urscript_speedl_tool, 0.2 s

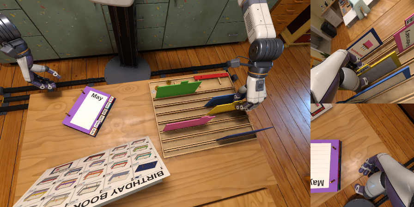R -388 554 331, 61 79 10, -59 53 -61, 31, tips 15 24 124, 21 70 125, 4 70 125, -13 71 121, -27 73 109. L 393 528 243, 0 100 0, -19 0 98, 13, tips 15 -33 124, 21 -61 126, 4 -61 125, -12 -62 122, -28 -65 109. Base. Camera 656, 7 92 40, 100 -8 0

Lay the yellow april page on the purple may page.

speedl(in_tool([0.000, 0.000, 0.000, 0.00, 0.00, 0.00]), a=5) # right
rq_move(173) # right
set_thumb([0.000, 0.000, 0.000]) # right
set_index([0.000, 0.000, 0.000]) # right
set_middle([0.000, 0.000, 0.000]) # right
set_ring([0.000, 0.000, 0.000]) # right
set_little([0.000, 0.000, 0.000]) # right
speedl(in_tool([0.000, 0.000, 0.000, 0.00, 0.00, 0.00]), a=5) # left
rq_move(255) # left
set_thumb([0.024, -0.130, -0.037]) # left
set_index([0.001, 0.058, -0.021]) # left
set_middle([-0.001, 0.057, -0.027]) # left
set_ring([0.000, 0.020, 0.000]) # left
set_little([0.000, 0.024, 0.000]) # left
set_base([0.000, 0.000, 0.00])
